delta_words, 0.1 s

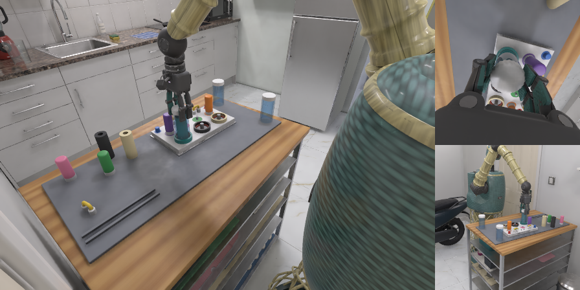R -139 395 730, -2 100 -1, -68 0 73, 54. Base. Camera 546, -1 60 80, 100 2 0

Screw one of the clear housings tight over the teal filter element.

R up 1 near 1 cw 19 close 10 B500500500
